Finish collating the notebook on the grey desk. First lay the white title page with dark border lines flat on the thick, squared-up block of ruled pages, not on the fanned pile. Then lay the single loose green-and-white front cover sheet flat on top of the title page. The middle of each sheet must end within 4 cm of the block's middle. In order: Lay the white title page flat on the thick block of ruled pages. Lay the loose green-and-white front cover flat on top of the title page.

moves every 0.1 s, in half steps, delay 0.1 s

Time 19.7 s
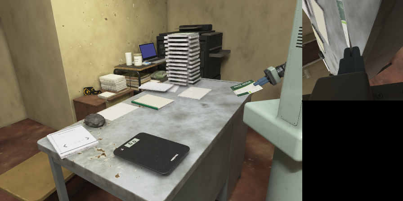C521 R648602553415553508553585495002e687568526

R466452509500498500500
R453442510500496500500
R434434505500494500500
R414434498502490501500
R394450485500482503500
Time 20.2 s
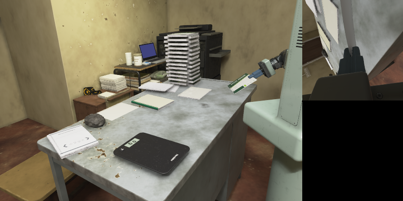C521 R638590555416554505554584496002e678557528

R382470477500478503500
R376484472499478502500
R374492471500480500500
R372498474502484501500
R376500479502488501500
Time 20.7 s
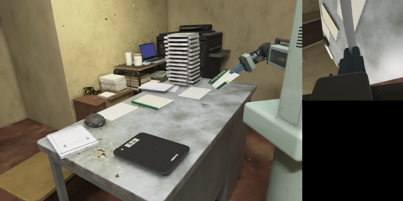C521 R607582549416554490553584506002e653551530

R375500486499492502500
R373500492499494502500
R370500497
R369500502502498501500
R371500506
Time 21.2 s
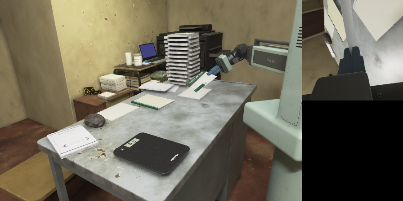C521 R574581546417553484552585510002e626551530

R371502508
R372502504
R375502496
R372500484500500500500
R375500476500498500500
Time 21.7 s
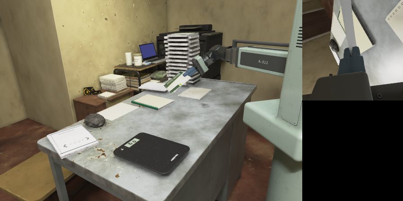C521 R540582546417553484552585510002e598551532

R380502467
R380502457500498503500
R384502448500496503500
R386502442500494500500
R389502434500492500500
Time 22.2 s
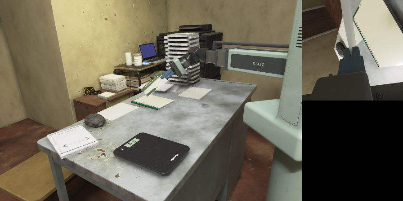C521 R508581535417553482552585512002e571551526

R396500429500492500500
R399500422500492500500
R402500417500490500500
R408500413500488500500
R408500409500486500500
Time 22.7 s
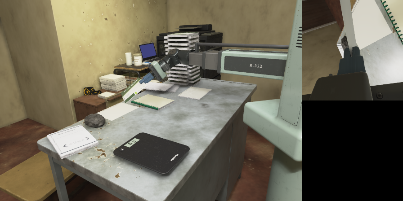C521 R481581516419553476551585515002e546550513

R414500408499486502500
R413500402499486502500
R418498399502486501500
R424498398502486501500
R425500394500486500500
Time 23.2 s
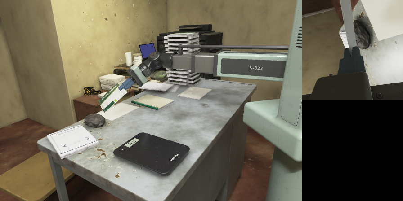C521 R458581491423553466549585522002e524550498

R431502396500486500500
R434502391500486500500
R438502389499486502500
R442504387499484502500
R444506388500484500500
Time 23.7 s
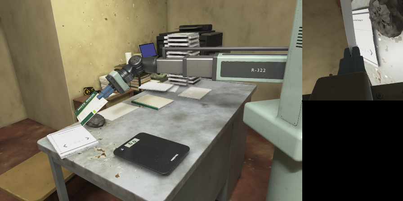C521 R439581461427553457545585528002e504550478

R449510394500486500500
R454518405500488500500
R469534434500492500500
R482548467500496500500
R494548485
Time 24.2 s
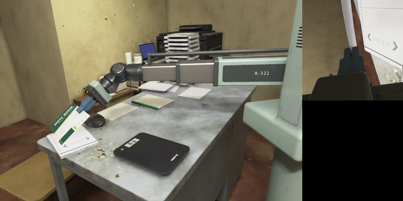C521 R427586436433553449542585533002e490554460

R500540497
R502522501
hold
hold
hold
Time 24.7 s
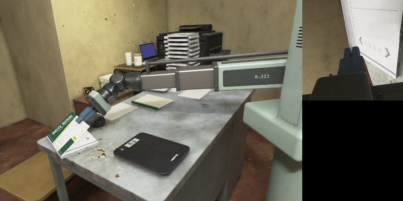C521 R426594434433553448542585533002e489562459

R500500500500498500530
hold
R499500502500500500500
hold
hold
hold
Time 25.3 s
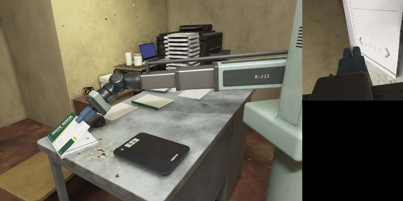C521 R426594434433553448542585533009e489562459

hold
hold
hold
R502504501502500497500
R503510502506500492500
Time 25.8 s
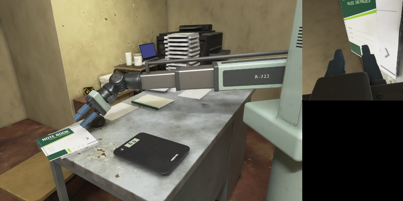C521 R426594434433553448542585533032e489561459

R503516502508500489500
R503520502511500486500
R505524504512500484500
R506524505513500482500
R506524505512500484500
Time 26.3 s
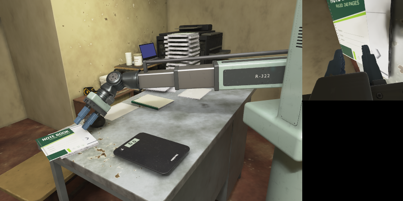C521 R427598435439564452550577539032e486560458

R506524505510500487500
R511522508507500490500
R516518512505500494500
R522514517505500496500
R526510519
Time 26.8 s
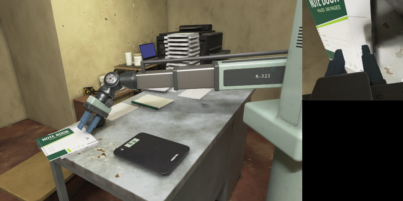C521 R429604437447574458558568545032e485560457

R529500522
R530488523
R535470526
R537454530500500500538
R536434529
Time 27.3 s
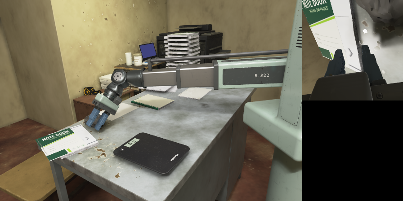C521 R437602443447574459558567546032e492558461

R532422527
R527420520
R521426516
R514440511
R511452508
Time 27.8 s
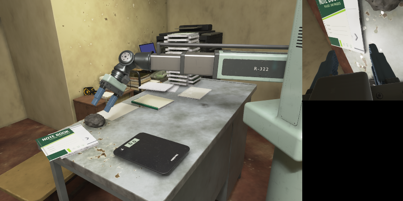C521 R445583449447575459559567546059e500542466

R505474504
R502490501
hold
hold
R490504493504500495500
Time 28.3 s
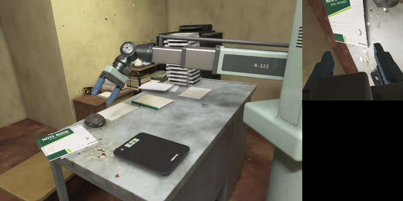C521 R447577450447575459558567546070e501536467

R481508488507500490506
R472514481512500484500
R465516476516500479510
R456520469519500474500
R451522468520500473509
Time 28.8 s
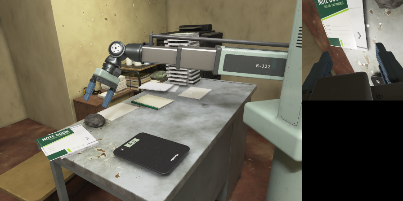C521 R440580446457584467566554552079e491534461

R448524466522500471500
R448522466524500471504
R446522465524500471500
R445522464523500470503
R445522464522500471500
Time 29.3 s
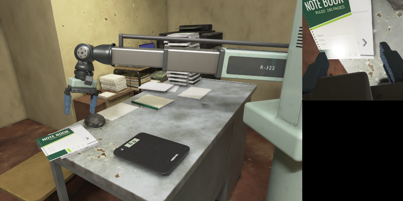C521 R427586437482597486577523560092e465532445

R443524460522500471500
R438526456522500471500
R434528455522500471500
R434540455522500474500
R440554460518500479500
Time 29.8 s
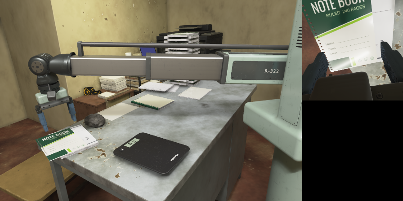C521 R411593426508600506578490561092e434536425

R458562473511500486500
R476560485506500492500
R490554493
R497538498501500498500
R506520505
